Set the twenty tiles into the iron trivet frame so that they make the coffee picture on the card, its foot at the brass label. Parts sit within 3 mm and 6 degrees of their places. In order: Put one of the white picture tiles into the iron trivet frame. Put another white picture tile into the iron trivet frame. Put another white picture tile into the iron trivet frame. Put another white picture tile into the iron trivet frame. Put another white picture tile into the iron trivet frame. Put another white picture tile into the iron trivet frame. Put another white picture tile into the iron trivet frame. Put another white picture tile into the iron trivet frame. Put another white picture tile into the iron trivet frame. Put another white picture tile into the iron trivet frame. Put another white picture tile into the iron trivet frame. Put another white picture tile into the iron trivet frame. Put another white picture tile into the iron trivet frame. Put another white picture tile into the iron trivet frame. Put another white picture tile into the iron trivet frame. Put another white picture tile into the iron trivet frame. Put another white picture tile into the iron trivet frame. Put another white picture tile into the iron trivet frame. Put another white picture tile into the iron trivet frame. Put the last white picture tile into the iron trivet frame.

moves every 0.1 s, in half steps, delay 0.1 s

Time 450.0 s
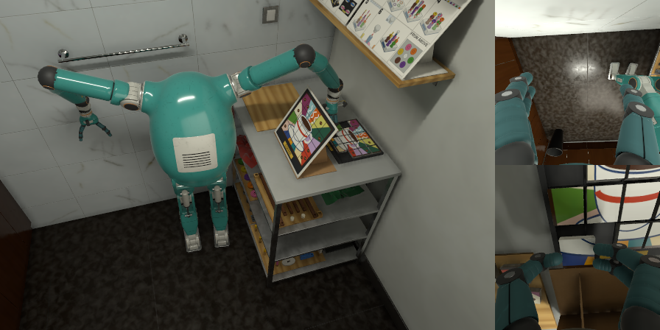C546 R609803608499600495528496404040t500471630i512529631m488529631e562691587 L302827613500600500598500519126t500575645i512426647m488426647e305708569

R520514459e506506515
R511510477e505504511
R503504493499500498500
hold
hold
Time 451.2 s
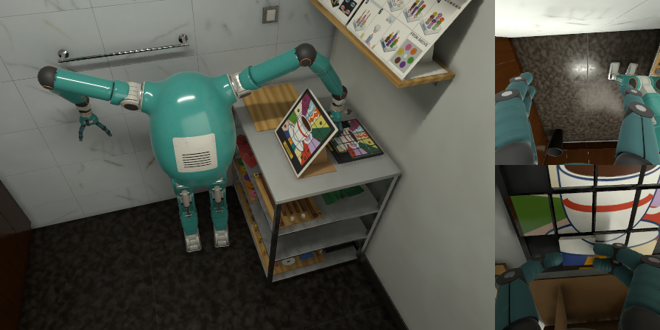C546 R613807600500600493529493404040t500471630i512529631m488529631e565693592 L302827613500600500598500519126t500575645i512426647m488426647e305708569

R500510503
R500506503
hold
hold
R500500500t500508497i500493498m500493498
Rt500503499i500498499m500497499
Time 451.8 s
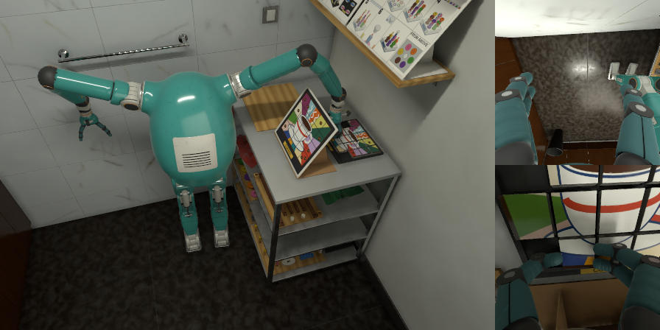C546 R613810601500600492529493404040t500471630i512529631m488529631e566694593 L302827613500600500598500519126t500575645i512426647m488426647e305708569

R500498500t500499500i500501500m500501500
Rt500498500i500502500m500502500
Rt500497500i500503500m500504500
Rt500497500m500502500
Rm500501500
Rt500499499
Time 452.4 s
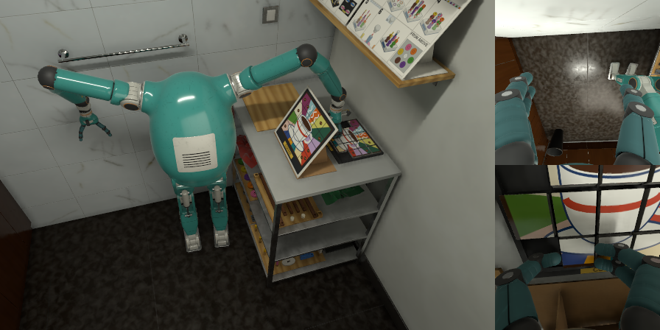C546 R613810601500600492529493404046t500468630i512531631m488531631e566694593 L302827613500600500598500519126t500575645i512426647m488426647e305708569

hold
R500490500
R498478501
R495472514500510500500
R489472530502522499500
R483478552503542500500
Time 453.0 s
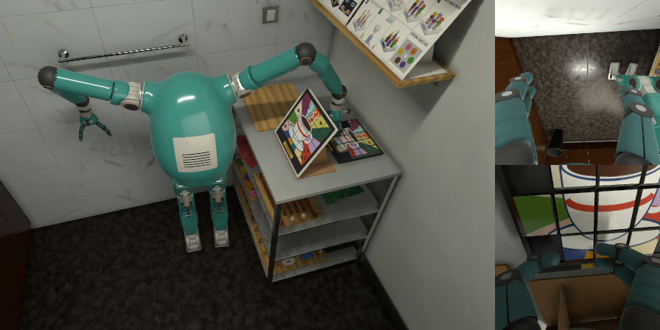C546 R612806602500600492526493404047t500467629i512531631m488531631e564691593 L302827613500600500598500519126t500575645i512426647m488426647e305708569

R477486571503560500500
R466494589503578500500
R458498602504592499500
R451500602504596499500
R447500600504596499500
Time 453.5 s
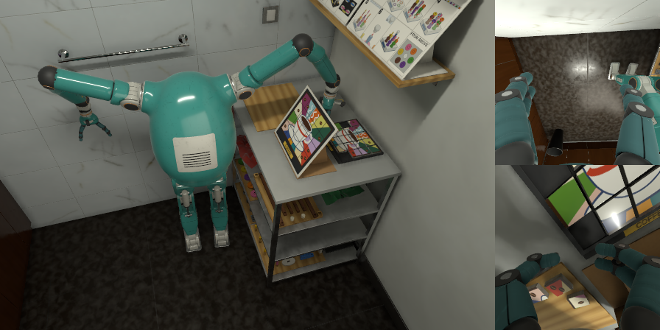C546 R605802622498600495466494406047t500467629i512531631m488531631e561687604 L302827613500600499598500519126t500575645i512426647m488426647e305708569

R442500597503596498500
R439502593503594498500
R439508583503584498500e479494550
R448514567500568497500e484500546
R462518547502546499500
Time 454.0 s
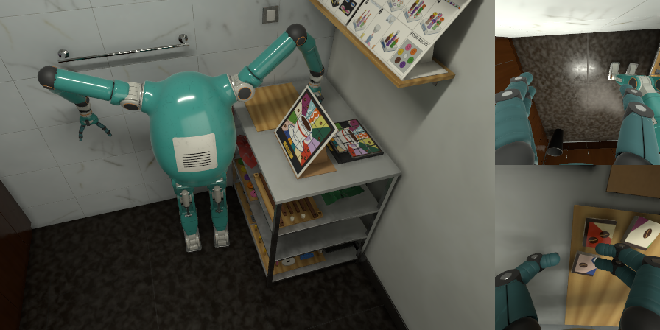C546 R589803647498600498406498465047t500467629i512531631m488531631e556684619 L302827613500600499598500519126t500575645i512426647m488426647e305708569

R477516529502526499500
R489510513500512500500
hold
R500500500
hold
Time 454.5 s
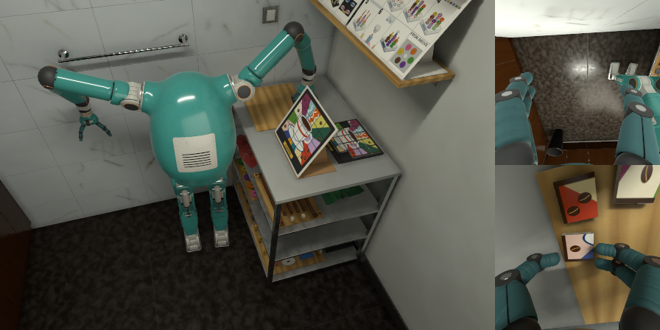C546 R583806654499600498401499488047t500467629i512531631m488531631e554685625 L302827613500600499598500519126t500575645i512426647m488426647e305708569

R500500500
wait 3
R499510498
R497520500502498499500
R499522498
R500516500
R500508500
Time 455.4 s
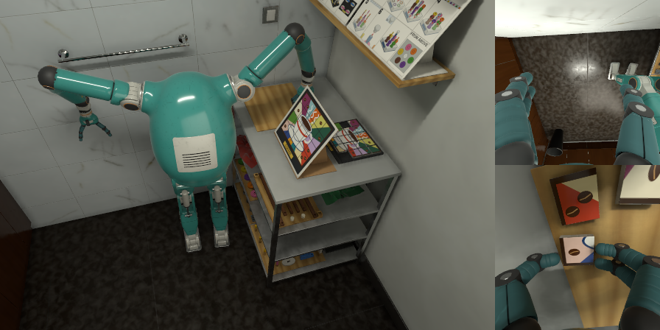C546 R583809654500600499401500487047t500467629i512531631m488531631e556687626 L302827613500600499598500519126t500575645i512426647m488426647e305708569

hold
hold
Rt500503500i500496500m500496500
Rt500511500i500489500m500489500
Rt500503499i500496499m500496499
Rt500503499i500498499m500497499
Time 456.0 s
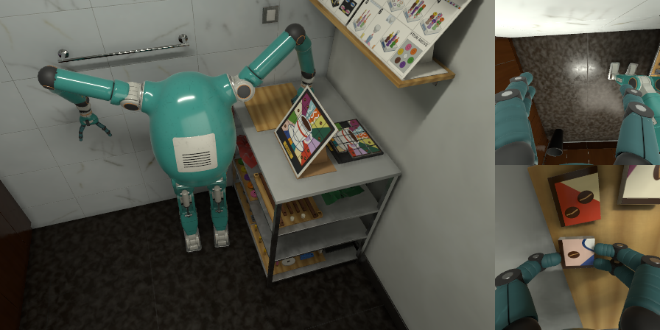C546 R583810654500600499401500487041t500470630i512528631m488528631e556688626 L302827613500600500598500519126t500575645i512426647m488426647e305708569

hold
Rt500505498i500497499m500497499
R500498500
R500488500
R502474499
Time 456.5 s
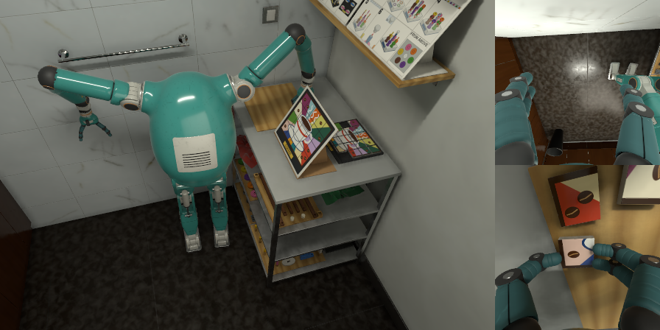C546 R583810654500600499401500487041t500470630i512528630m488528631e556688626 L302827613500600499598500519126t500575645i512426647m488426647e305708569

R507466493501490502500t500506498i500496499m500495499
R516466481500478503500
R529472469498458501500t500507497i500495498
R543482457498440501500t500508497i500494498m500494498
R549492442498422501500
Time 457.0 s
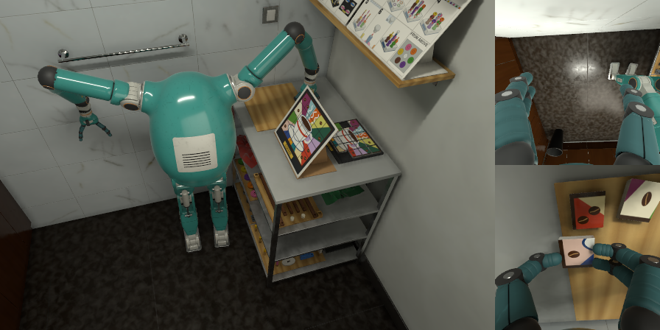C546 R586802650499600499405498470041t500470630i512528631m488528631e555683620 L302827613500600500598500519126t500575645i512426647m488426647e305708569

R554498431498410501500
R554500424498404501500t500509496i500493498m500492497
R548502423497404502500
R544500421497404502500t500510496i500492498m500491497
R541500421497406500500
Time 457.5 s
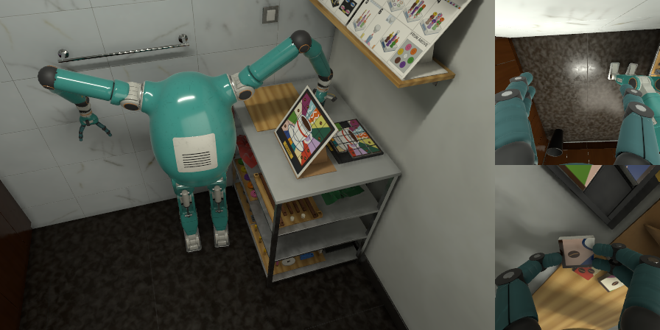C546 R600802632497600497457496410041t500470630i512528631m488528631e561687606 L302827613500600500598500519126t500575645i512426647m488426647e305708569

R536506427499416498500t500511495i500491497
R526514437497434500500
R517516455497454500500
R510514473499472498500
R505506489499488498500
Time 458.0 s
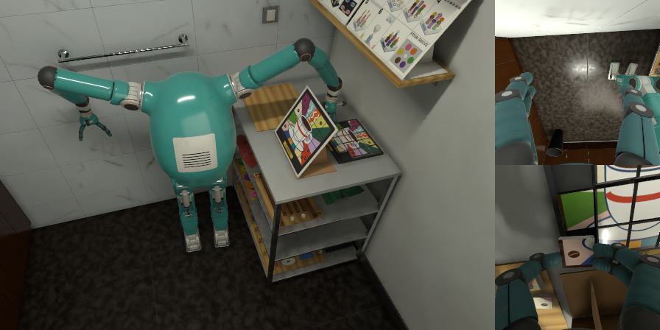C546 R608804614499600495524495403040t500470630i512528631m488528631e563690596 L302827613500600500598500519126t500575645i512426647m488426647e305708569

R502500496
hold
R500500500
hold
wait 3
R500510500497500500500
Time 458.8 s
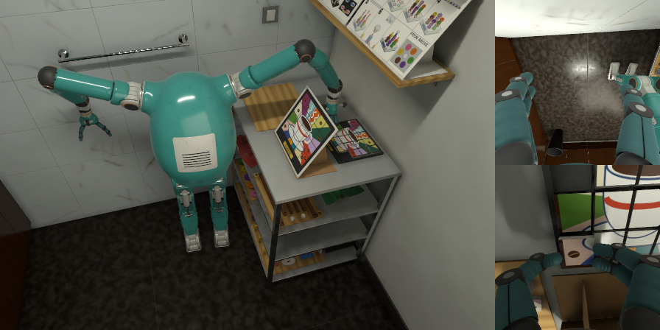C546 R609805613500600494529495404040t500470630i512528631m488528631e564690596 L302827613500600500598500519126t500575645i512426647m488426647e305708569

R498520501
R498520501497500500500
R500514500
R501510502
R500506503
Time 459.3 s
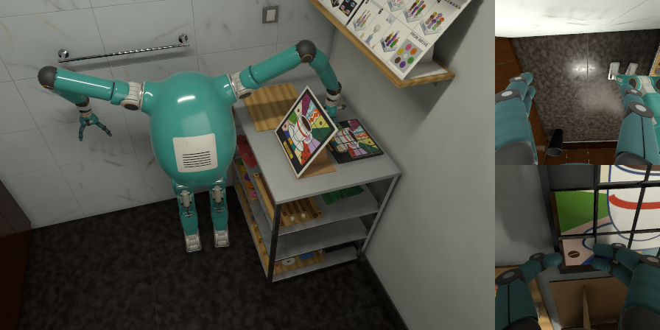C546 R609809613500600492529493404040t500470630i512528631m488528631e565692599 L302827613500600500598500519126t500575645i512426647m488426647e305708569

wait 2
Rt500509497i500493498m500493498
Rt500503499i500498499m500497499
Rt500499500i500501500m500501500
Rt500497500i500502500m500502500
Rt500496500i500504500m500504500
Rt500497500
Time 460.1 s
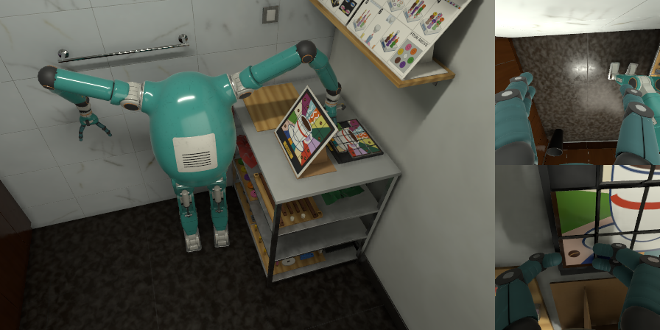C546 R609810613500600492529493404041t500470630i512528631m488528631e566693599 L302827613500600500598500519126t500575645i512426647m488426647e305708569

R500498500t500499500
R500488500m500501499
R500478503
R497472512
R493472527501502502500
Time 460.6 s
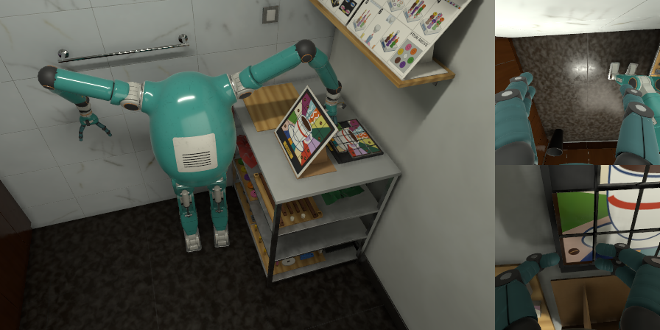C546 R609807613500600492529493404048t500467630i512532631m488532631e565691598 L302827613500600500598500519126t500575645i512426647m488426647e305708569

R486478549503506500500
R476488566503508500500
R462494577503510500500
R448498582503512500500
R426500568504512502500
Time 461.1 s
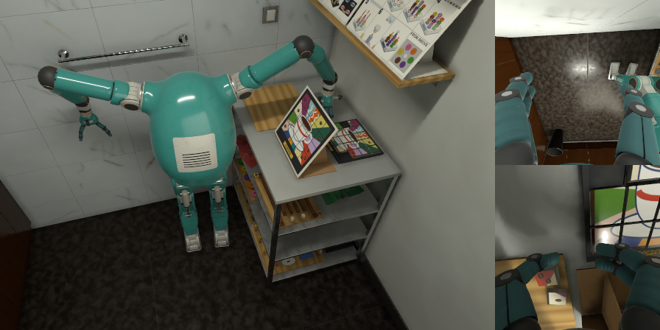C546 R603802627500600494523494403048t500467630i512532631m488532630e562688602 L302827613500600499598500519126t500575645i512426647m488426647e305708569

R410500546506512501500e480476507
R402500514504512499500e472468498
R400500488503512500500e464462499
R412508474504510502500
R430514472504508502500
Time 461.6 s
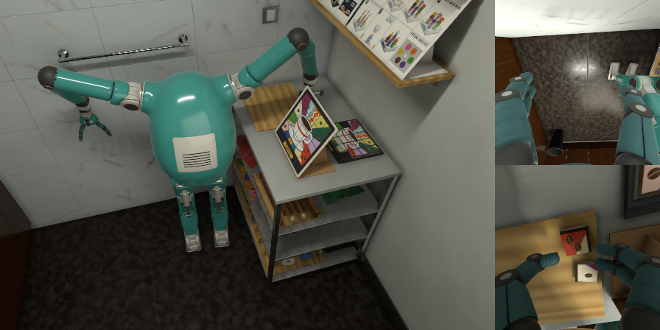C546 R580802636500600497512497401048t500467630i512532631m488532630e556681605 L302827613500600499598500519126t500575645i512426647m488426647e305708569

R451518476503506500500
R469516485
R487510492501502502500
hold
R500500500
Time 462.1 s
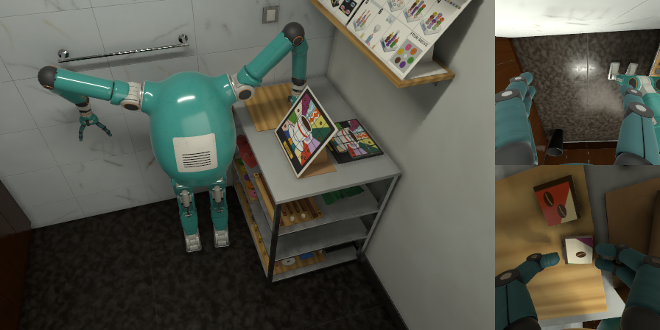C546 R568806630499600499507499400048t500467630i512532631m488532630e552678607 L302827613500600499598500519126t500575645i512426647m488426647e305708569

hold
hold
R500500500
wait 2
R496512501
R492522499499500498500
R493522497
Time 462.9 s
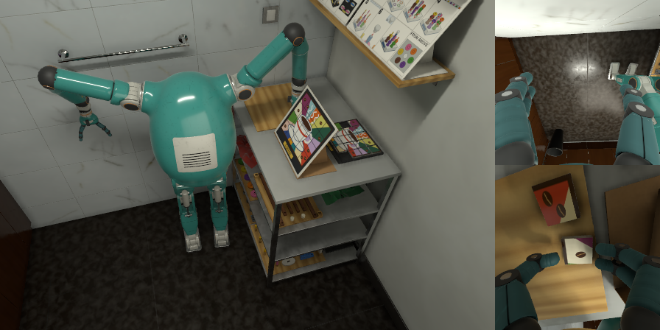C546 R567807630499600500507500400048t500467630i512532631m488532630e553679608 L302827613500600500598500519126t500575645i512426647m488426647e305708569

R497516500
R500510500
hold
hold
hold
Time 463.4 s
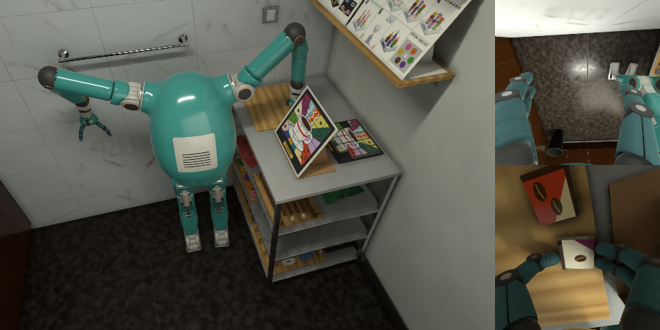C546 R567811630500600499507499400048t500467630i512532631m488532630e554680612 L302827613500600500598500519126t500575645i512426647m488426647e305708569

Rt500508499i500492499m500492500
Rt500501500i500499500m500499500
Rt500502499i500498499m500498500
Ri500500499m500499499
R500500500t500505499i500496499m500496499
R500498500t500504499
R500492500
R500480500
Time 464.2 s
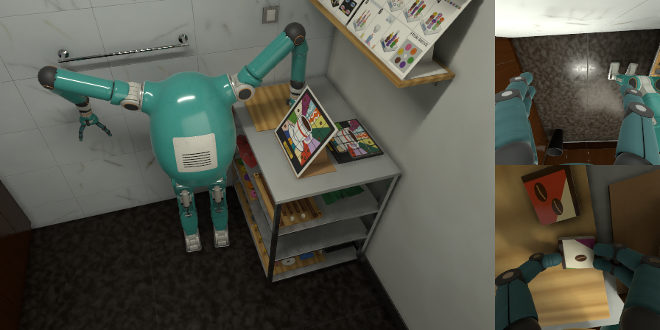C546 R567810630500600499507499400041t500470629i512529630m488529630e554680612 L302827613500600500598500519126t500575645i512426647m488426647e305708569

R506470505500498500500t500504498m500496499
R517464517t500505498i500497499
R538468532498496501500
R558478547498494501500t500506498i500495498m500495498
R580490556498494501500
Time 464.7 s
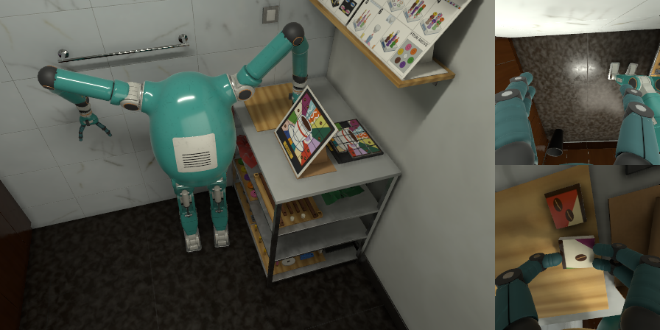C546 R571803634500600499509499400041t500470629i512528631m488528630e552678606 L302827613500600500598500519126t500575645i512426647m488426647e305708569

R601496558498492501500t500507497i500494498m500494498
R616500547497490500500
R624500529499490498500t500509497i500493498m500493498
R626500500499490498500
R624500470499490498500
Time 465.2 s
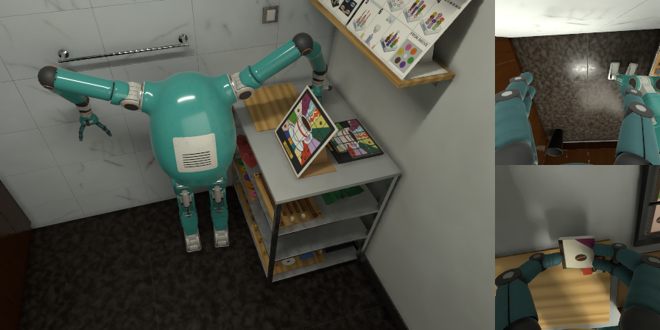C546 R598802647498600496517497401041t500470630i512528631m488528630e564691608 L302827613500600499598500519126t500575645i512426647m488426647e305708569

R613500441499490498500t500510496i500492497m500491497
R602498419499490498500
R584502412498490497500
R566510418498492497500
R545514433499494498500
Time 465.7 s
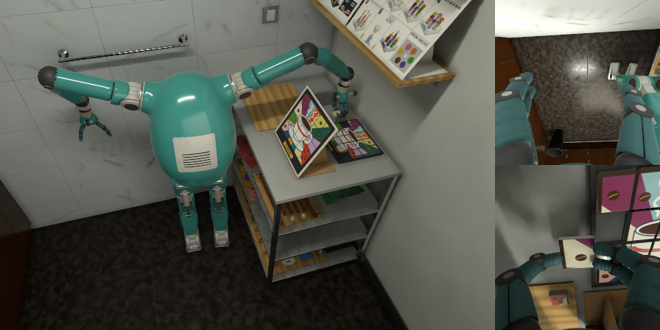C546 R627802631499600495526496403041t500470630i512528631m488528631e570702610 L302827613500600500598500519126t500575645i512426647m488426647e305708569

R530514453499496498500
R516510474
R506506488
R500502497
hold
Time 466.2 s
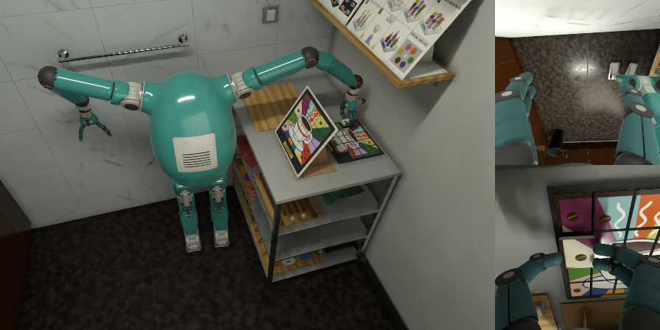C546 R634805621499600495529495404041t500470630i512528631m488528631e572707612 L302827613500600500598500519126t500575645i512426647m488426647e305708569

hold
hold
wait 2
R500510500499500498500
R500520500499502496500
R498520501
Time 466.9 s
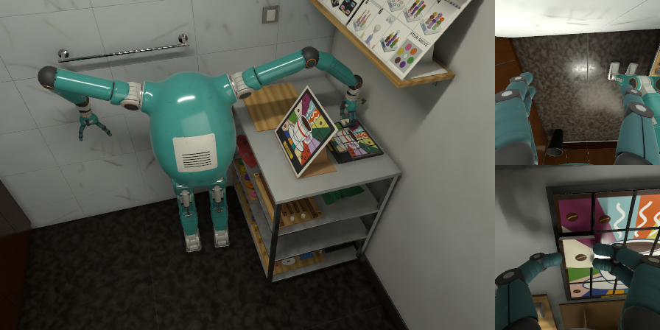C546 R635806620500600494529495404041t500470630i512528631m488528631e572707612 L302827613500600500598500519126t500575645i512426647m488426647e305708569

R500514500
R500510500
R500506503
hold
hold
